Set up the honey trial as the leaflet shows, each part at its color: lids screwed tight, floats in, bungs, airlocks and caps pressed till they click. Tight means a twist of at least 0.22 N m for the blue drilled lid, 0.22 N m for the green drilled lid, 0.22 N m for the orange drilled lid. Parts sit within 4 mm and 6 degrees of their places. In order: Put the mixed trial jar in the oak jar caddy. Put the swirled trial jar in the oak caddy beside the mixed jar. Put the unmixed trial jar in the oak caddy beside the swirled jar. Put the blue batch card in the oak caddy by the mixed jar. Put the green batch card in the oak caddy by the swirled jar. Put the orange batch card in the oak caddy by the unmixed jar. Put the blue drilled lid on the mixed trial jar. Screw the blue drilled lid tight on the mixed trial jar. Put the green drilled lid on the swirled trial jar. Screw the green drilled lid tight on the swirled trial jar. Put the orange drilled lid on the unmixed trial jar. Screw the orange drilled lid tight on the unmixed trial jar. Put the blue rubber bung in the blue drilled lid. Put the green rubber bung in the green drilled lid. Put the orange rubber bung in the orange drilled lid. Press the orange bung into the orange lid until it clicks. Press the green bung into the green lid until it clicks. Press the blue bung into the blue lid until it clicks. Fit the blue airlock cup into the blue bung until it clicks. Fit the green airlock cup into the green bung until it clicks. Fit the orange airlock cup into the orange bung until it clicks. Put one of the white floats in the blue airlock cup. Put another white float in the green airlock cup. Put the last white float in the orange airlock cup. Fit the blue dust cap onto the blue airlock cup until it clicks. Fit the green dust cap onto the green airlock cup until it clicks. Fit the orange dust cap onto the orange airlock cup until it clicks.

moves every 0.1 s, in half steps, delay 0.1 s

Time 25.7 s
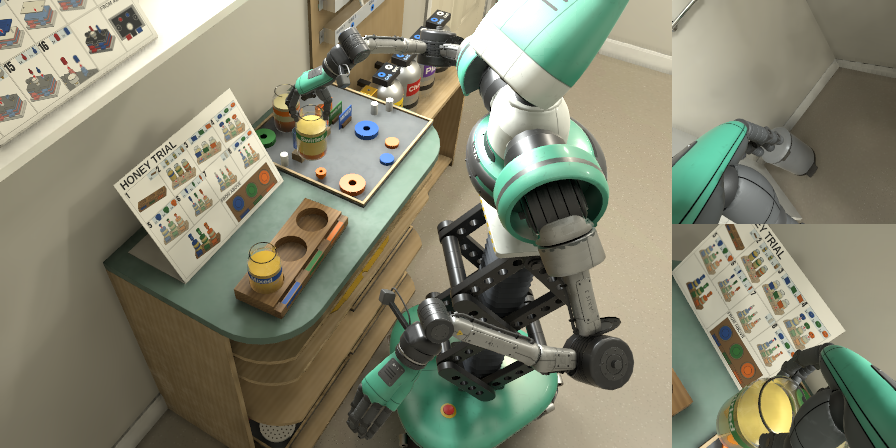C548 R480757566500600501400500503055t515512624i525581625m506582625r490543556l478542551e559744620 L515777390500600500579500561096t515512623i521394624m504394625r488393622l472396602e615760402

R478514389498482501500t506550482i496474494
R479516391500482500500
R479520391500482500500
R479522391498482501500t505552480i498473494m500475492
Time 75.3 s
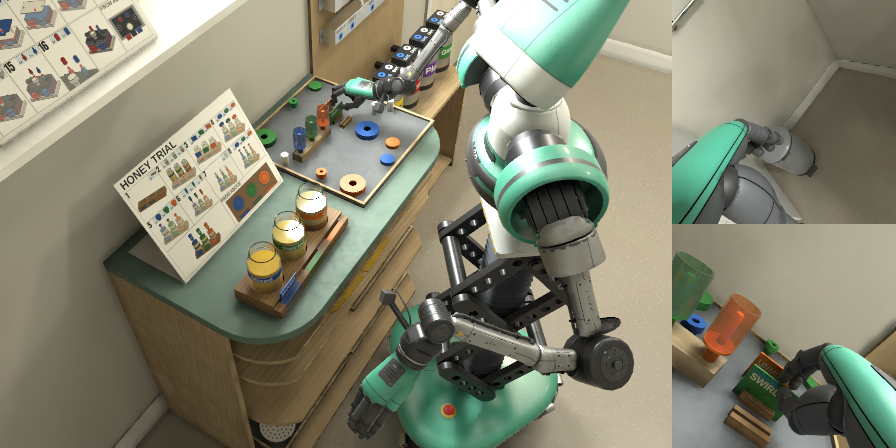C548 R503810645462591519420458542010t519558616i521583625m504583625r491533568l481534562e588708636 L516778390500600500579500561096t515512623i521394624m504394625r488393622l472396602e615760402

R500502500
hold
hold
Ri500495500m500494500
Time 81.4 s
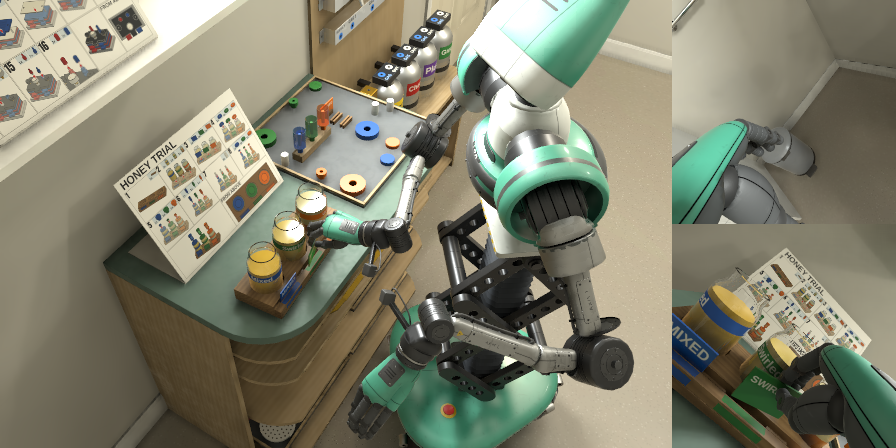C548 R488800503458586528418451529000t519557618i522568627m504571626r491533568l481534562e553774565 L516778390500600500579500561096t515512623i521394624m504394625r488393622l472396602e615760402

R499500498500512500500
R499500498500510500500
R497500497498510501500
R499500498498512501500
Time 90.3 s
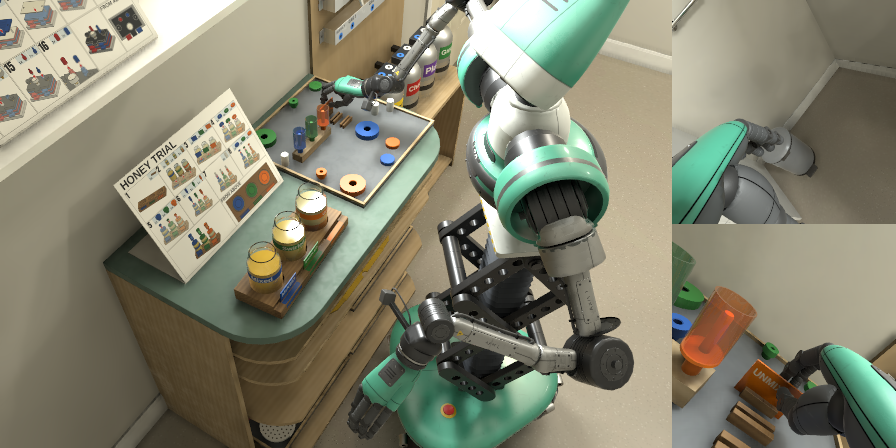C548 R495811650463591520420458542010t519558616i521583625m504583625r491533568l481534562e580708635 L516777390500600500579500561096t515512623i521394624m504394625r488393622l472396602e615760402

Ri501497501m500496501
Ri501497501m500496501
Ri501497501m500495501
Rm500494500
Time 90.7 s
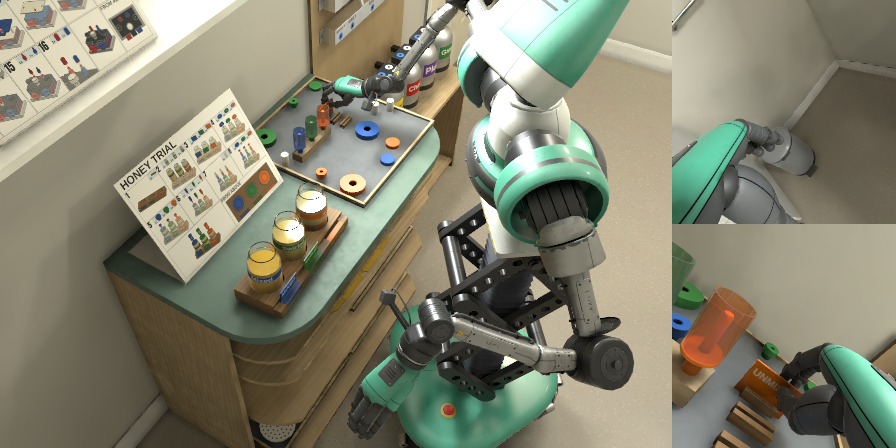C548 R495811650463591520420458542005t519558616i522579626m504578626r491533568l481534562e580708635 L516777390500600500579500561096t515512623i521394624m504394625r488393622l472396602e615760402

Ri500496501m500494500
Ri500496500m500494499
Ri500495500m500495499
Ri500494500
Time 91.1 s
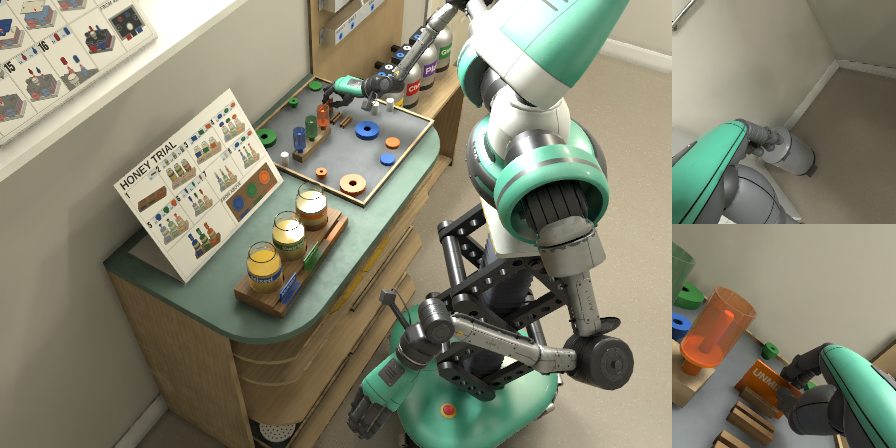C548 R495811650463591520420458542000t519558616i522573627m504570626r491533568l480534562e580708635 L516777390500600500579500561096t515512623i521394624m504394625r488393622l472396602e615760402

Rm500497499
Rt500500499i499495500m500496499
Ri499493499
R500496500i499494499m499496499
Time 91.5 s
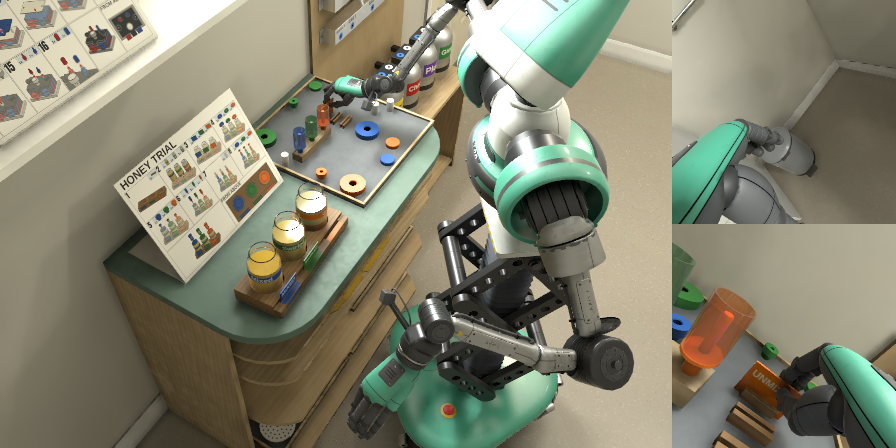C548 R495811650463591520420458542000t519557616i522569627m504568625r491533568l481534562e580708635 L516778390500600500579500561096t515512623i521394624m504394625r488393622l472396602e615760402

R500476500t500502499
R506454498t500504498
R531448484
R555454465501498502500
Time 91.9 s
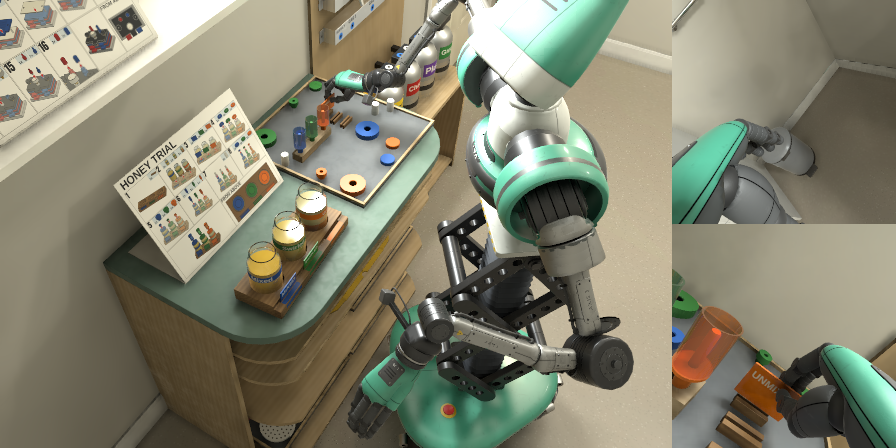C548 R498803649463591520420458542000t519556617i521568627m503567625r491533568l481534562e580698634 L516777390500600500579500561096t515512623i521394624m504394625r488393622l472396602e615760402

R557462447
R546470431502498499500
R524480412503498500500
R507490398503498500500e493508501
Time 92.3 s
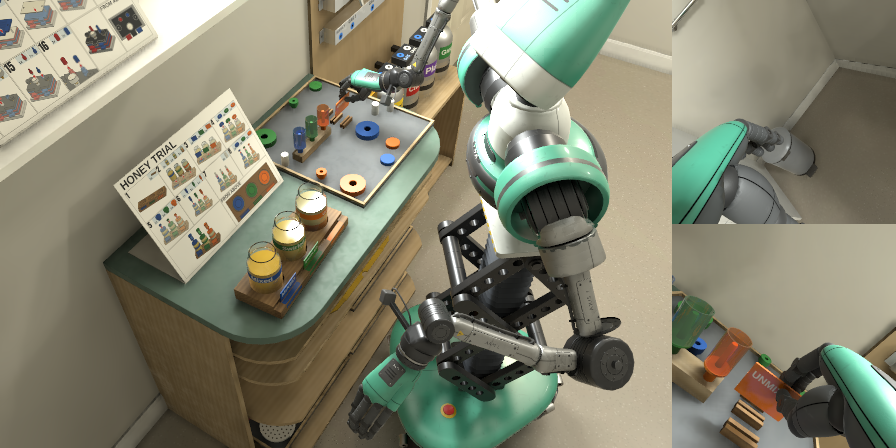C548 R508796634462590521419456540000t519556617i521568627m503567625r491533568l481534562e580689632 L516777390500600500579500561096t515512623i521394624m504394625r488393622l472396602e615760402

R494496393503498500500
R487498391503498500500
R485498391503498500500
R486500393503498500500
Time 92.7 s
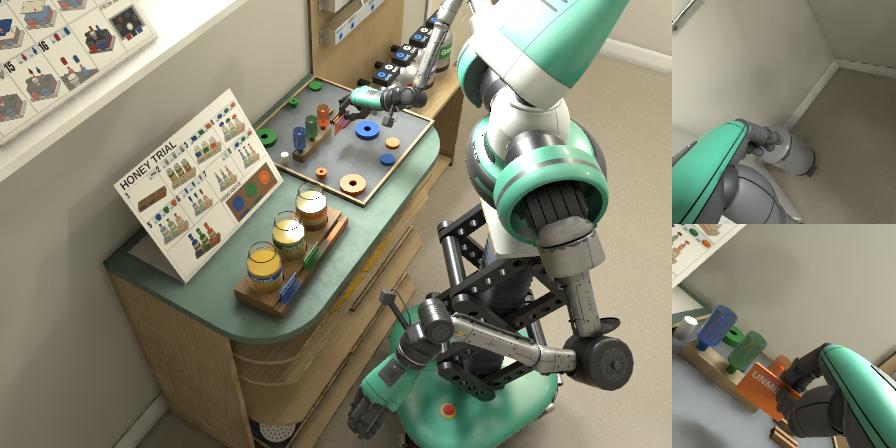C548 R506795611461589523419455538000t519556617i521568627m503567625r491533568l481534562e579699634 L516778390500600500579500561096t515512623i521394624m504394625r488393622l472396602e615761402

R489500393503496500500
R490500392
R494500391501498502500
R499500392503498500500
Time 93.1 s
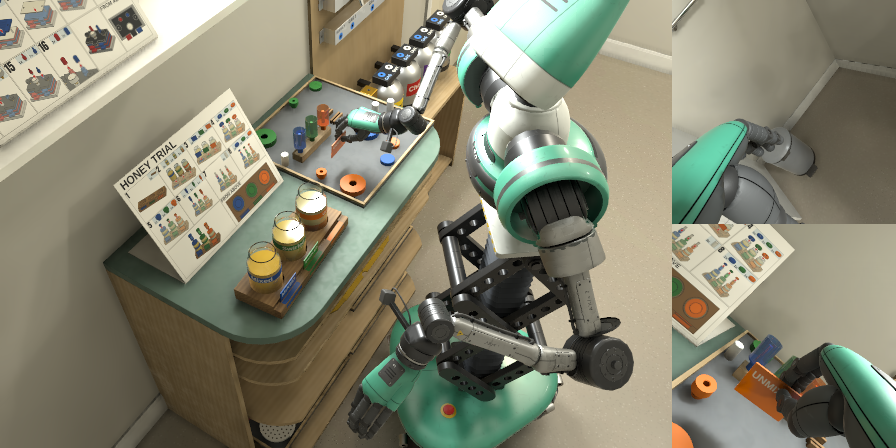C548 R504795587461589524418455536000t519556617i521568627m503567625r491533568l481534562e581726634 L516777390500600500579500561096t515512623i521394624m504394625r488393622l472396602e615761402

R504500393504496502500
R509500391
R511500392503498500500
R514502392503498500500
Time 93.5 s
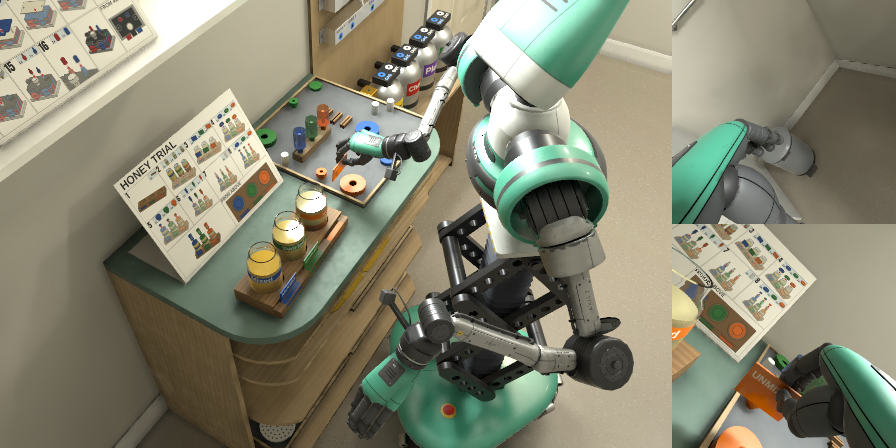C548 R505795564460588526418453533000t519556617i521568627m503567625r491533568l481534562e580754621 L516777390500600500579500561096t515512623i521394624m504394625r488393622l472396602e615761402

R520502392501498502500e482588415
R521502394501496502500e480572411
R518502394503496500500e494570402
R513504396503498500500e516568390
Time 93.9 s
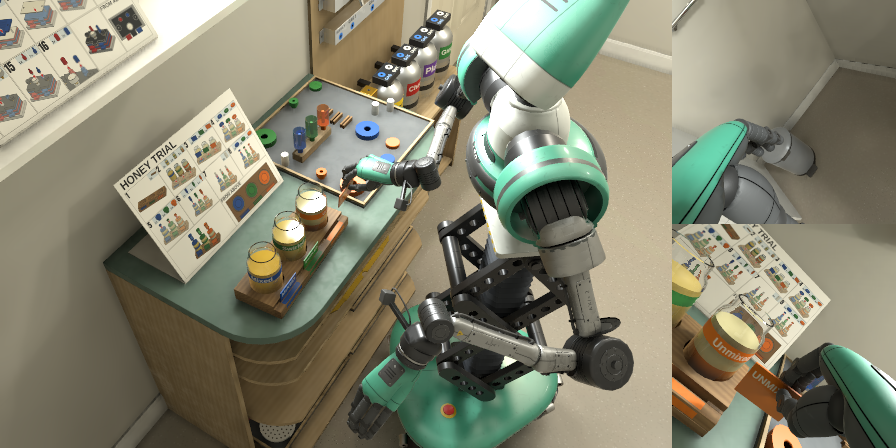C548 R509795540459587527418452531000t519556617i521568627m503567625r491533568l481534562e578772601 L516777390500600500579500561096t515512623i521394624m504394625r488393622l472396602e615760402

R499510411501498502500e521554399
R480514432501498502500
R464518468
R456518499500498500500
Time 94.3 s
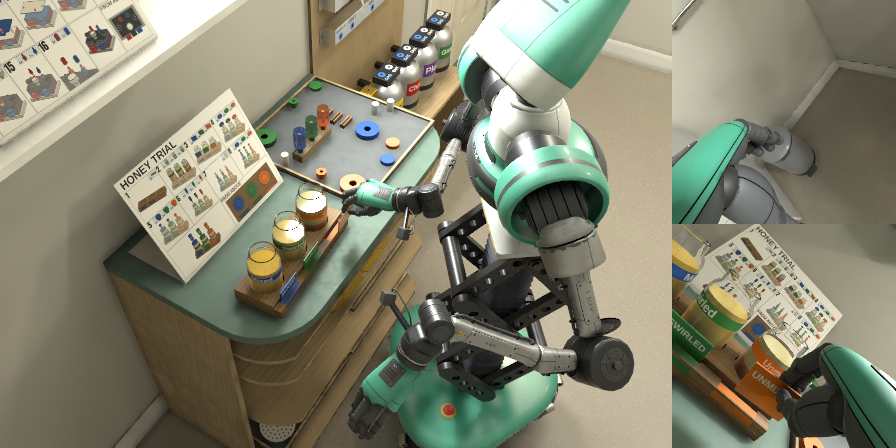C548 R506798526459587528418451529000t519556617i521568627m503567625r491533567l481534562e578780584 L516778390500600500579500561096t515512623i521394624m504394625r488393622l472396602e615761402

R467514511
R481506511
R492502507
hold
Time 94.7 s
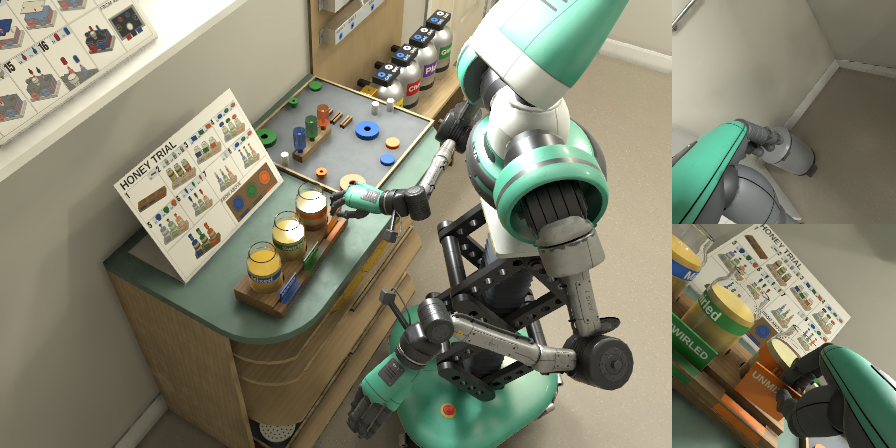C548 R501800528459587528418451529000t519556617i521568627m503567625r491533567l481534562e577779585 L516777390500600500579500561096t515512623i521394624m504394625r488393622l472396602e615760402

hold
hold
R498500501499498498500
R497502503496498495500
R497502503493498495500
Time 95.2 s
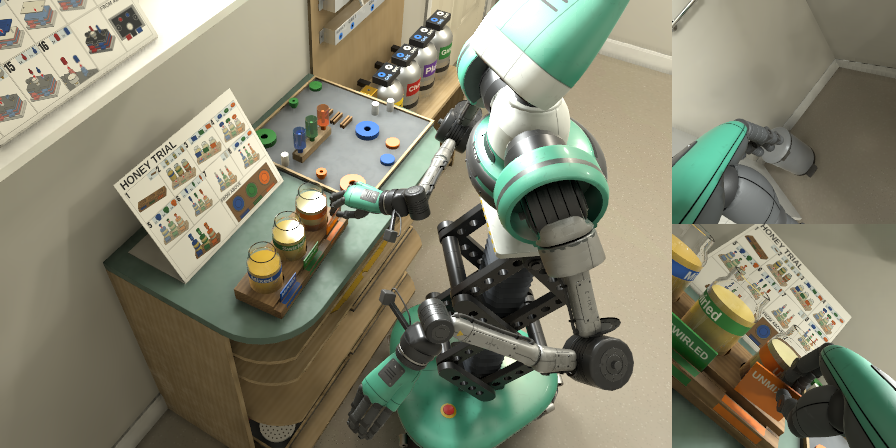C548 R500800528459587527417452528000t519556617i521568627m503567625r491533567l481534562e577779585 L516778390500600500579500561096t515512623i521394624m504394625r488393622l472396602e615760402

R496502501495498497500
R496504501497498497500
R497508503
R497508503
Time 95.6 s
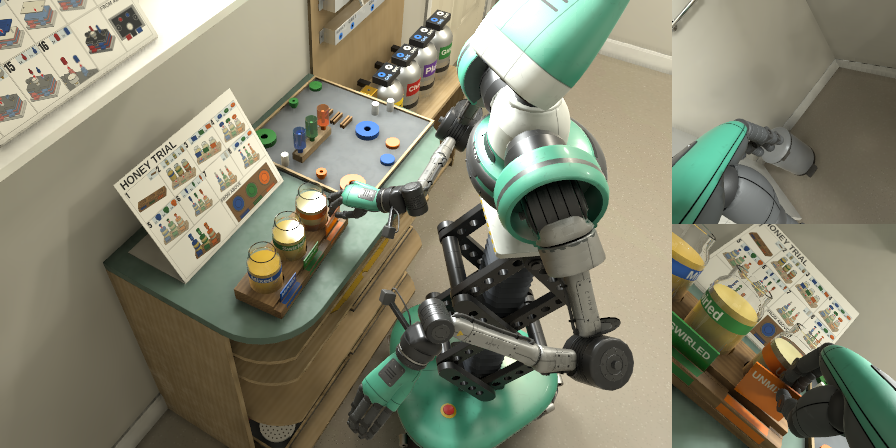C548 R500801528461589523415456529000t519556617i521568627m503567625r491533567l481534562e577779586 L516778390500600500579500561096t515512623i521394624m504394625r488393622l472396602e615760402

R494506502
R494508502
R498512501499500498500
R499510498
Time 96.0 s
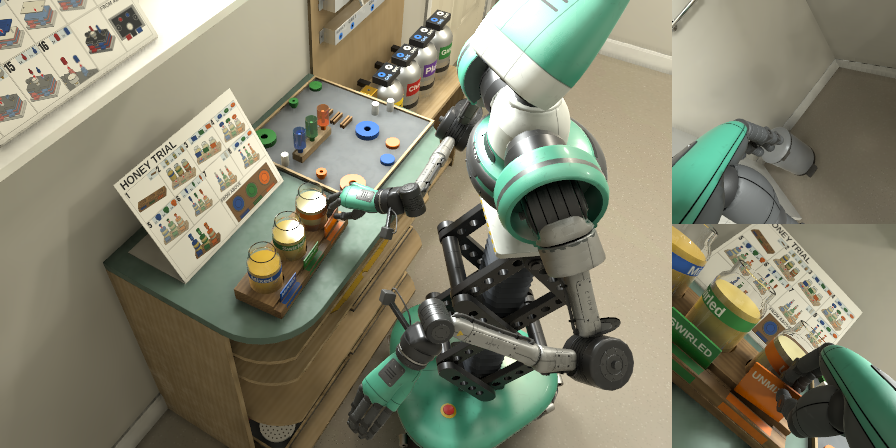C548 R499803528461589523415456529000t519556617i521568627m503567625r491533567l481534562e577779587 L516778390500600500579500561096t515512623i521394624m504394625r488393622l472396602e615760402

R498504494496500498500
R499504498489500499500t501502499m501503500
R500510506483500502500t501504499m502504500
R501514510484500500500t501506499m502506501
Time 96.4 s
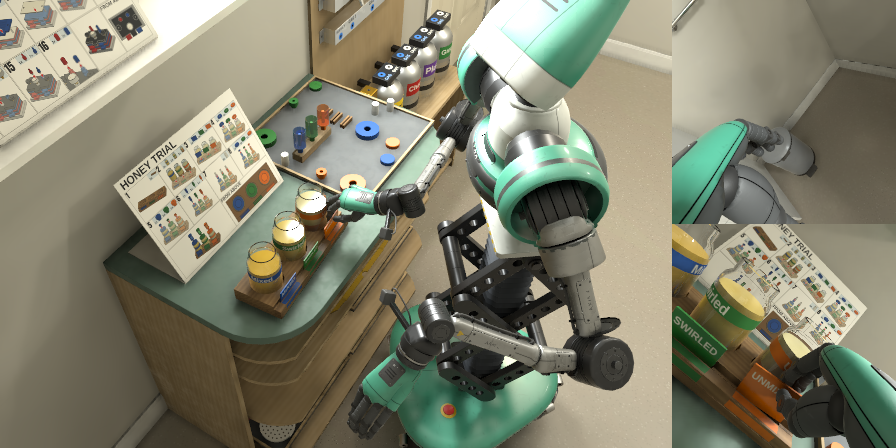C548 R499805528462591518415458531000t519556617i521568627m503568625r491533567l481534562e579779588 L516777390500600500579500561096t515512623i521394624m504394625r488393622l472396602e615760402

R499516508486500499500t501506498m502505501
R497518508492500497500i500495499
R494514505495500494500t500504498
R494508502
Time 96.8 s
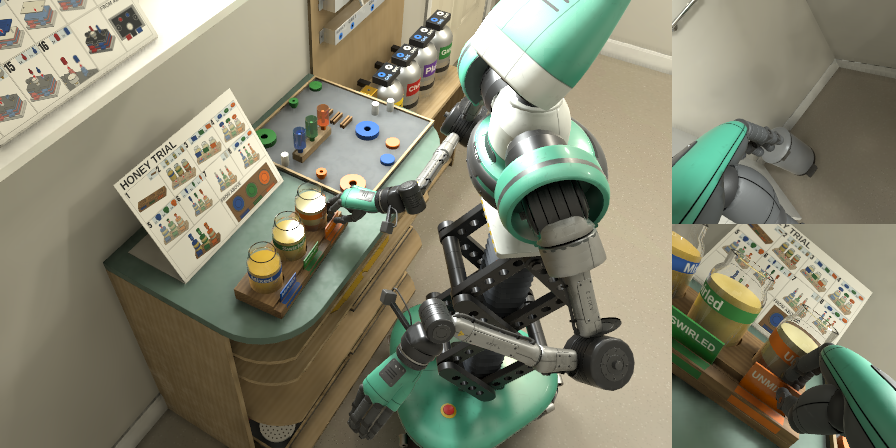C548 R500808529462592511415461535000t519558617i521570627m505570625r491533567l481534562e581778590 L516777390500600500579500561096t515512623i521394624m504394625r488393622l472396602e615760402

R496504501
hold
hold
Rt497483507i500502500m498502500
Ri500504500
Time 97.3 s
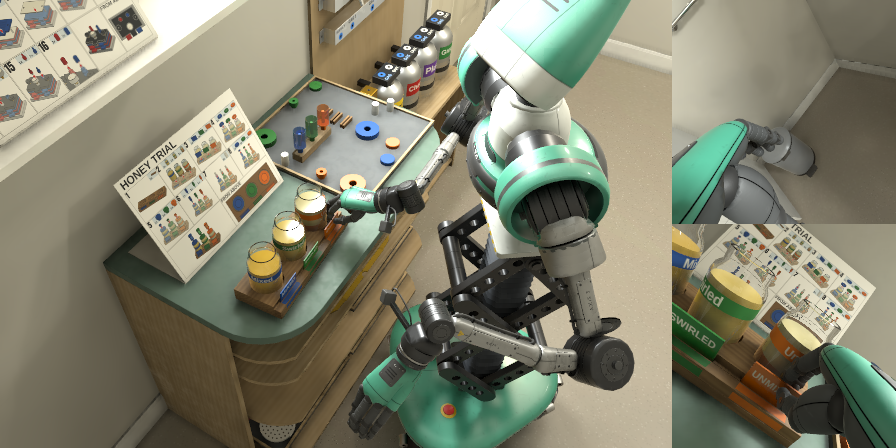C548 R499809529463592510415462536000t519558617i521570627m505570625r491533567l481534562e581778590 L516777390500600500579500561096t515512623i521394624m504394625r488393622l472396602e615760402

Rt497482506i500505500m498503499
Rt498491503i500502500m498504499
Rt500500501i500498500m499504499
Rt501504499i500496500m501504501
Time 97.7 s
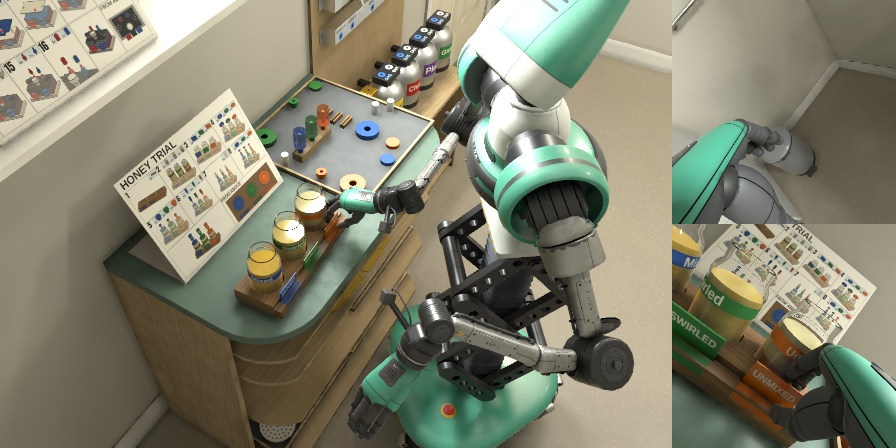C548 R499809529463592510415462535019t515539625i521573627m502571624r491533567l481534562e581778590 L516777390500600500579500561096t515512623i521394624m504394625r488393622l472396602e615761402

Rt501506498i500498500
Rm502501501
Rt501507498m502499501
Rt500503499
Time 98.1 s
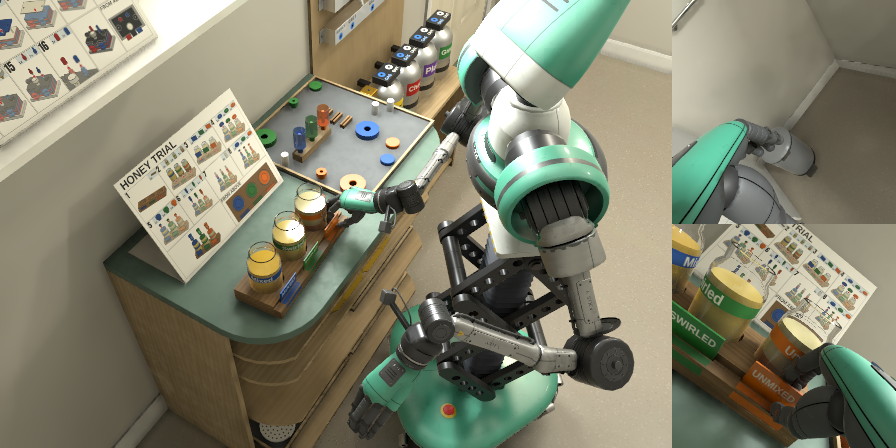C548 R499809529463592510415462536012t516544623i521571627m503572625r491533567l481534562e581778590 L516777390500600500579500561096t515512623i521394624m504394625r488393622l472396602e615760402

Rt500501500
Rt500499500
R497498500
R497486500t500499500e490496504
R499470498
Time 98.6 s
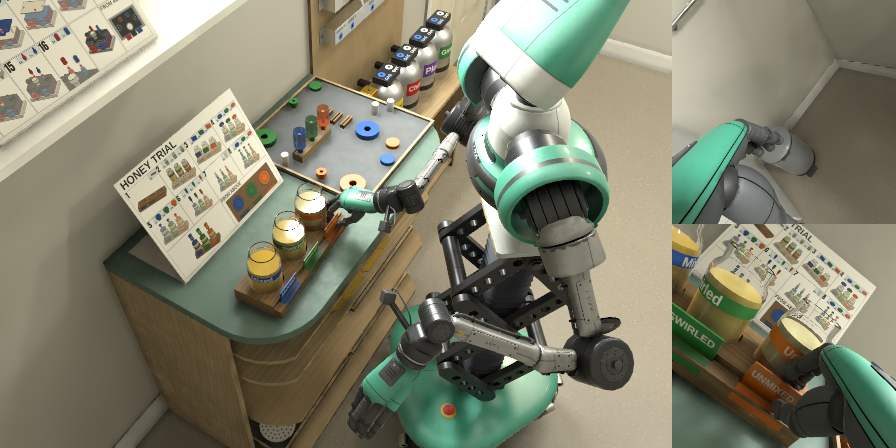C548 R499809529463593510415462536009t517546623i521571627m505570626r491533567l481534562e580778591 L516777390500600500579500561096t515512623i521394624m504394625r488393622l472396602e615760402

R508462493
R516462488
R522466489t500498501i500501500
R521472490t499496501i500503499
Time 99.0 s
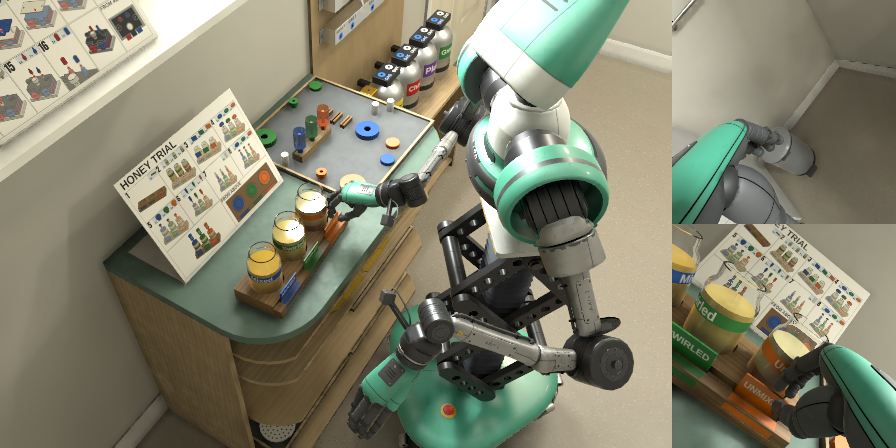C548 R501801528463593510414462535010t516546623i521571627m505571626r491533567l481534562e580778590 L516778390500600500579500561096t515512623i521394624m504394625r488393622l472396602e615760402

R513484494t499495501
Rt499496501i500503499
Ri500501499
hold
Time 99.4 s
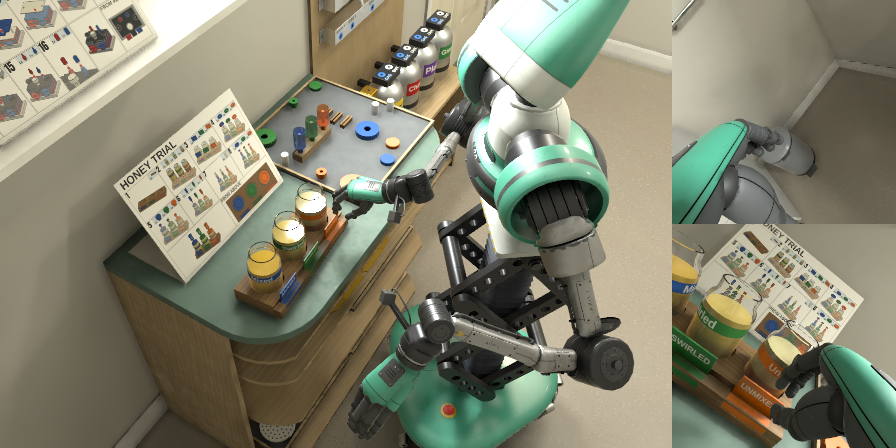C548 R504798527464593510414463535017t515540624i522574626m505571626r491533567l481534562e580778589 L516778390500600500579500561096t515512623i521394624m504394625r488393622l472396602e615760402

R501496502t500488500i502492499m501495499r499505496l499504497
R512486508500498500500t500482500i502498500m501501500r499507499
R521478518t500478500i502505500m501507500
R513480542499494496500t500479500i501514500m501514500l500501500
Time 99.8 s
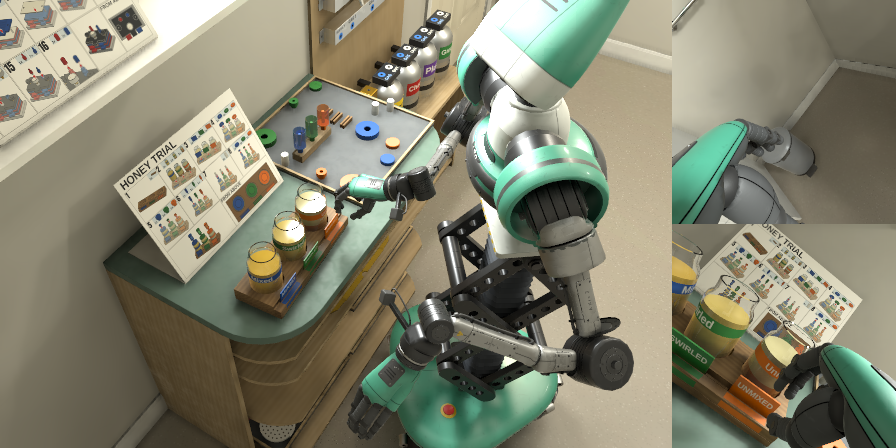C548 R506795529464593509414463535033t515524625i524572625m506572626r490539566l479538559e582777591 L516778390500600500579500561096t515512623i521394624m504394625r488393622l472396602e615760402

R497488569499488493500t500481500i500517500m500517500l500501500e507458581
R478498594499484490500t500482500i500517500m500518500e506430609
R464504611498480489500t500483500i500516500m500516500l500501501e508404621
R460506618497478487500e508378621
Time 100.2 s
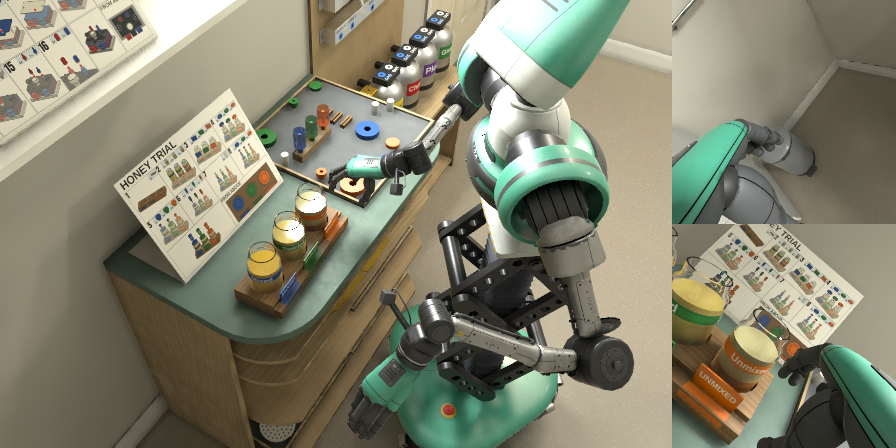C548 R502795547469595505408469524078t515501625i524593626m506593626r490540566l479538559e584763613 L516777390500600500579500561096t515512623i521394624m504394625r488393622l472396602e615760402

R462508618498478489500e504358608
R468508618501480489500e495336592
R478508618501482489500e485316571
R492506600499482490500
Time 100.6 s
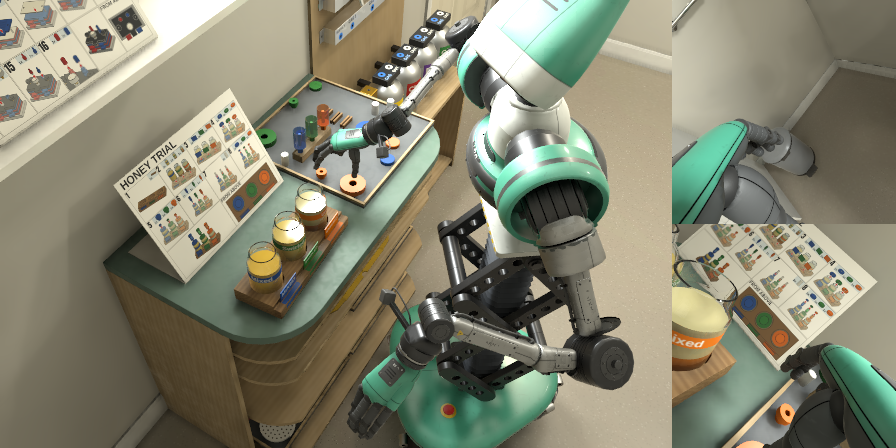C548 R496797573478598500403478510088t515495625i524598625m506598626r490540567l479539560e583728633 L516777390500600500579500561096t515512623i521394624m504394625r488393622l472396602e615760402

R503506580499484490500e448316508
R506506574501486492500e467364492
R517506592503484492500
R534508606504480489500
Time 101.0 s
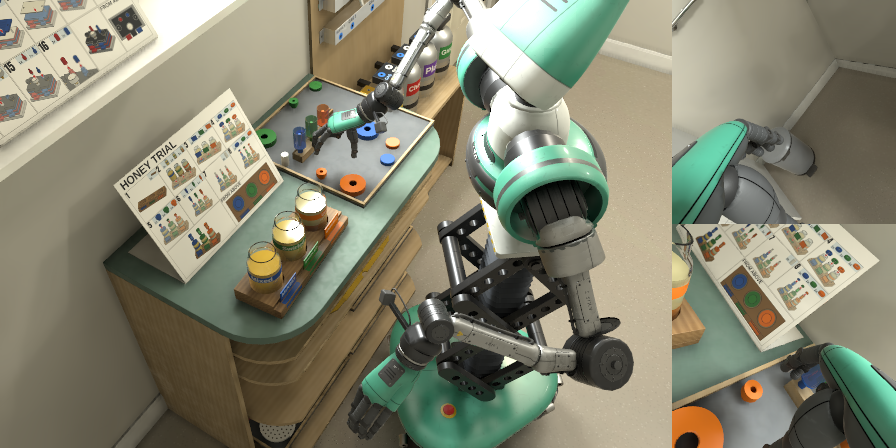C548 R498799591484599498401484498088t515495625i524598625m506598626r490540567l479539560e576696633 L515778390500600500579500561096t515512623i521394624m504394625r488393622l472396602e615760402

R549510611502480487500
R560510607502480487500
R560512599502482487500
R557516586504484489500
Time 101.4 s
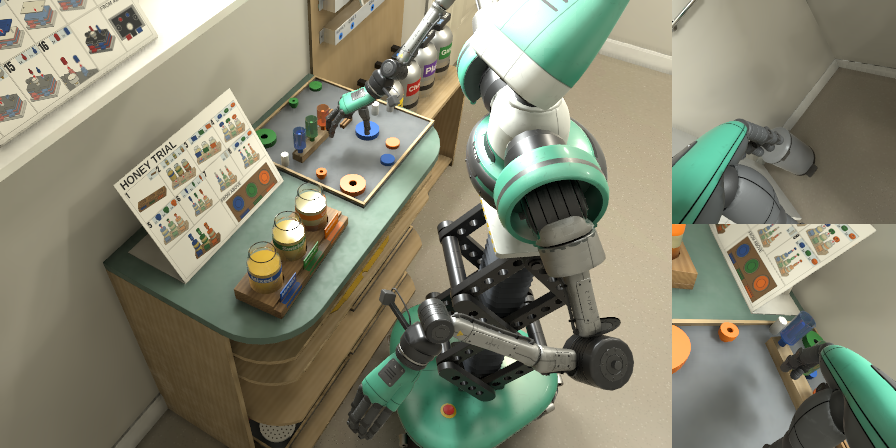C548 R510801614493600498402493483088t515495625i524598625m506598626r490540567l479539560e588689633 L516777390500600500579500561096t515512623i521394624m504394625r488393622l472396602e615760402

R552520574504484489500
R541522559503486492500
R530524546503490495500
R517520525
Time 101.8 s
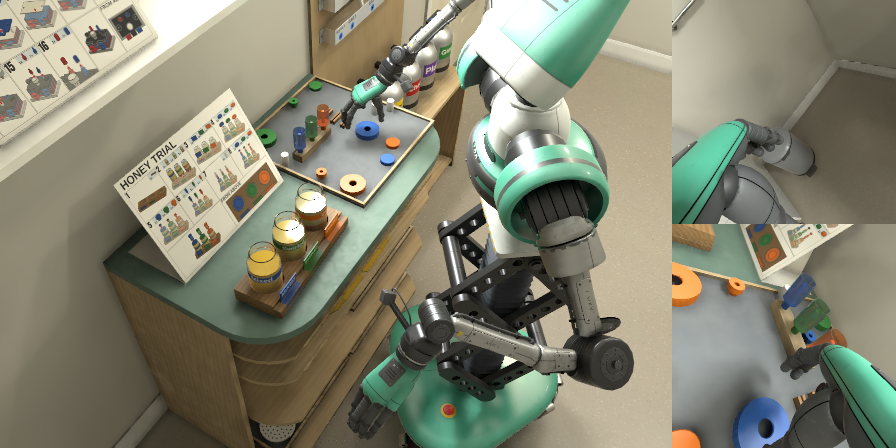C548 R519806628499600500404499473088t515495625i524598625m506598626r490540567l479539560e599696634 L516777390500600500579500561096t515512623i521394624m504394625r488393622l472396602e615760402

R506514510
R503508503
R501502502
hold
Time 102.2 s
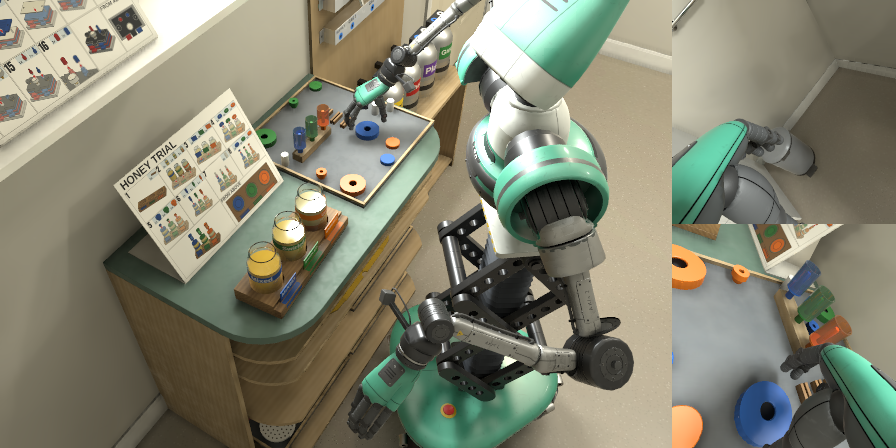C548 R520808629500600500404500472088t515495625i524598625m506598626r490540567l479539560e599698634 L516778390500600500579500561096t515512623i521394624m504394625r488393622l472396602e615760402

hold
R500512500
R502526499
R502530499
R502526499
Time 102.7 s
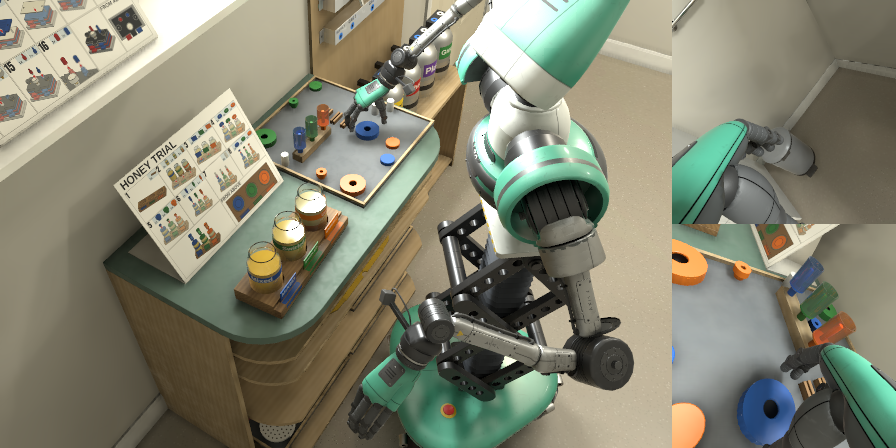C548 R520811629500600500404500472088t515495625i524598625m506598626r490540567l479539560e598701634 L516778390500600500579500561096t515512623i521394624m504394625r488393622l472396602e615760402

R500516500
hold
hold
hold
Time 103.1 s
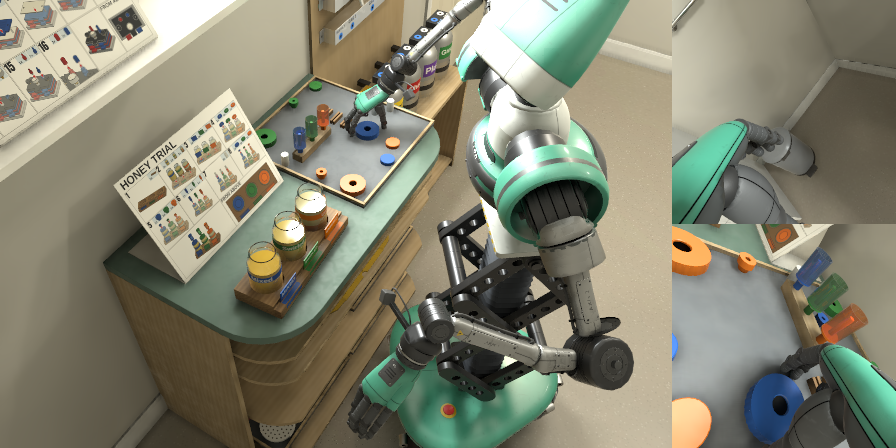C548 R520814629500600500404500472088t515495625i524598625m506598626r490540567l479539560e597703635 L516777390500600500579500561096t515512623i521394624m504394625r488393622l472396602e615760402

Rt500505500i500495500m500495500
Rt500510500i500489500m500489500
Rt500511500i500489500m500489500
Rt500510500i500489500m500488500
Rt500510500i500489500m500489500
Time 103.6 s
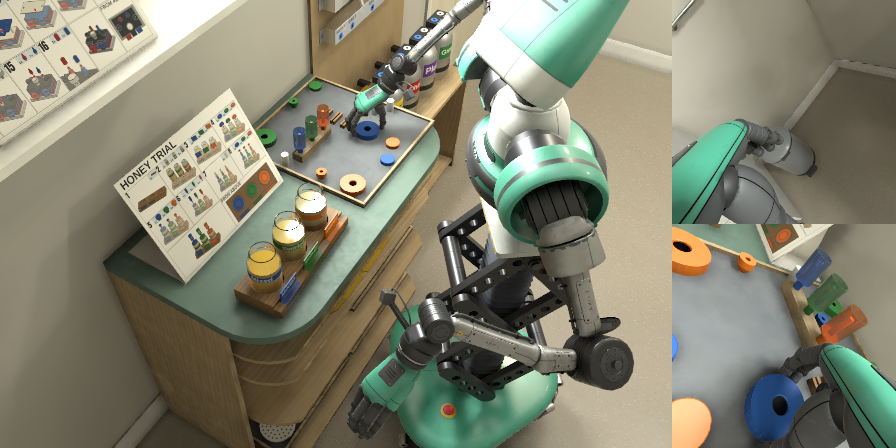C548 R520814629500600500404500472068t515505625i524588625m506588626r490540567l479539560e597703635 L516777390500600500579500561096t515512623i521394624m504394625r488393622l472396602e615760402

Rt500504500i499498500m500498499r500500499l500500499
Rt500513500i499497500m500497499r500500497l500500497
Rt501521499i499495500m500495498l501500497
Ri499493500m500493499r500500497
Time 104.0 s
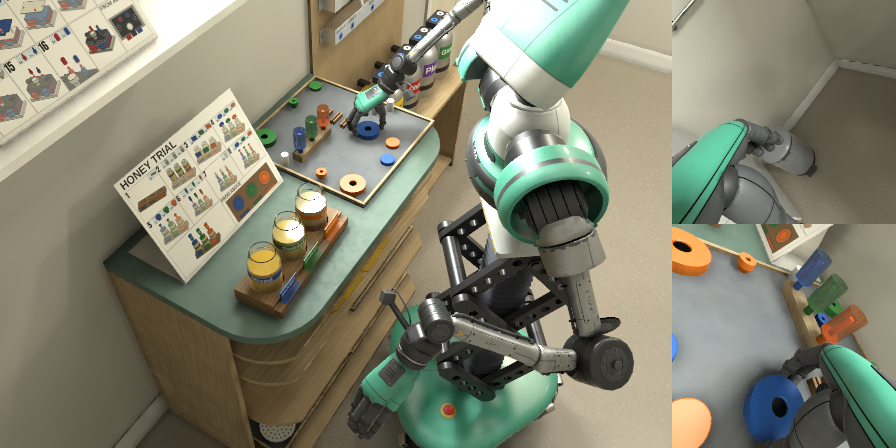C548 R520814629500600500404500472066t515505625i524586626m506586625r490540565l478539558e597703635 L516777390500600500579500561096t515512623i521394624m504394625r488393622l472396602e615760402

Rt501519499i499490500m500490499r500500497l501501497
Rm500489499r500500497
Rr500500497
Rr500500497l500500498
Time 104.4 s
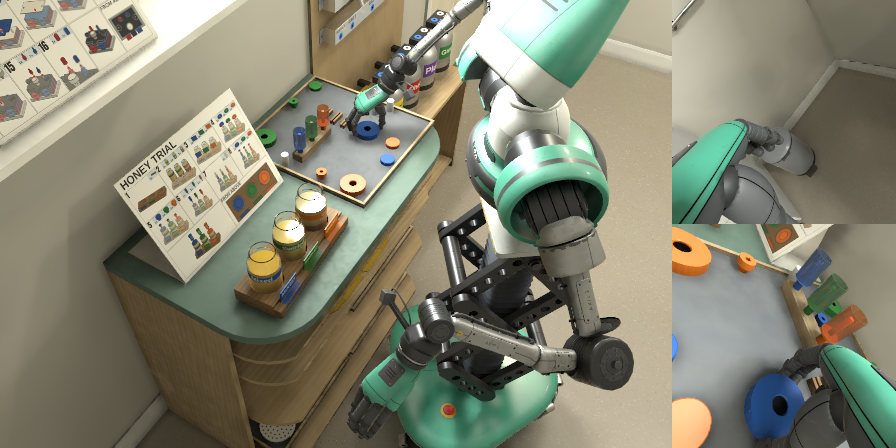C548 R520814629500600500404500472065t515506625i524586626m506586625r490540561l479540555e597703635 L516777390500600500579500561096t515512623i521394624m504394625r488393622l472396602e615760402

hold
Rr500501497l500500498
Re510506499
hold
R499486496r500501499l500501499e514498498
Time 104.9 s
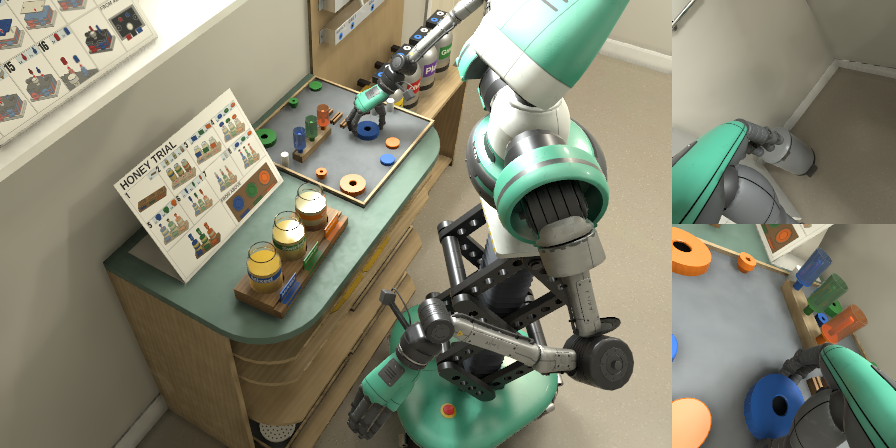C548 R520814629500600500404500472065t515506625i524586626m506586625r490541558l479540552e599704635 L516778390500600500579500561096t515512623i521394624m504394625r488393622l472396602e615761402

R496460490e514476495
R489440472499494498500e500456494
R477432446499484498500r499501499l500501499e489452494
R467432426500476500500
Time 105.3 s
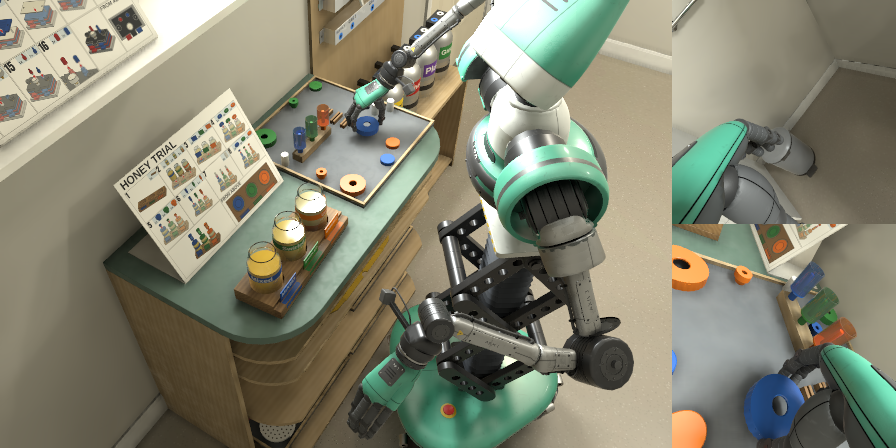C548 R518805625500600500405500469065t515506625i524586626m506586625r490541557l478541551e599696634 L516777390500600500579500561096t515512623i521394624m504394625r488393622l472396602e615760402

R462442417500472500500
R460448412500472500500
R458454409500472500500e467500502
R458458407500472500500e471518507
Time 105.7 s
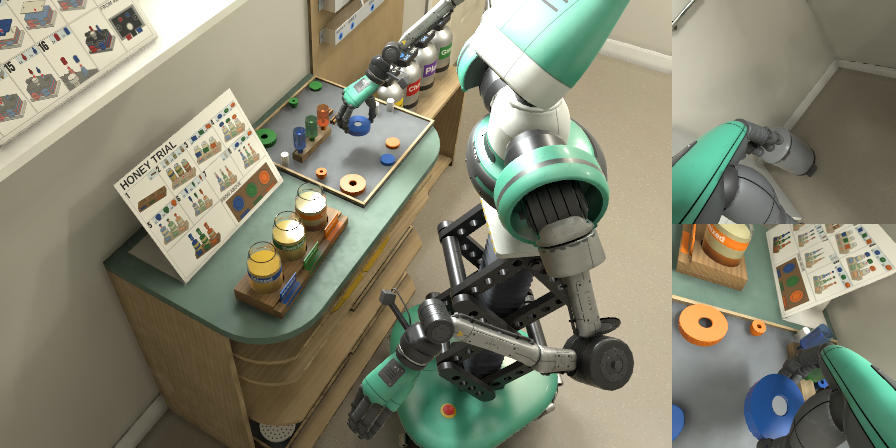C548 R510793606500600501413500451065t515506625i524586626m506586625r490542556l478542551e593692633 L516778390500600500579500561096t515512623i521394624m504394625r488393622l472396602e615760402

R457460405497472500500e468532509
R457462405497472500500
R457464405500472500500
R457466405500472500500
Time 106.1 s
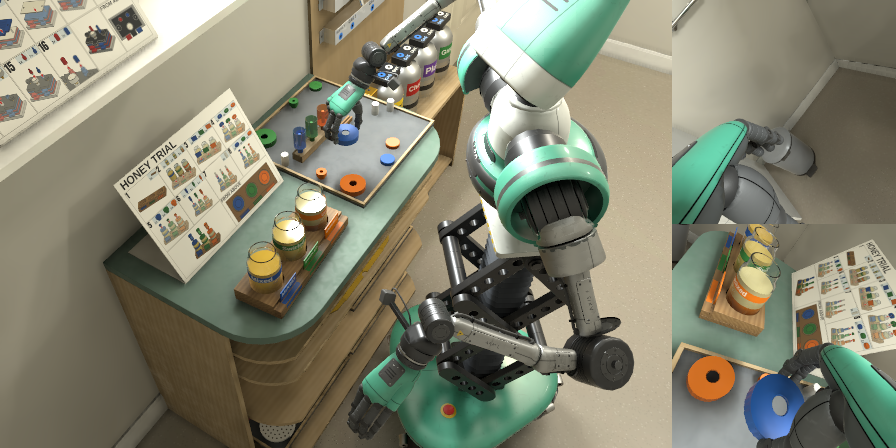C548 R501784586500600500426500433065t515506625i524586626m506586625r490542556l478542551e585701635 L516777390500600500579500561096t515512623i521394624m504394625r488393622l472396602e615760402

R457470405498472501500
R455472404498472501500
R455476404498472501500
R457478402498472501500e412590457
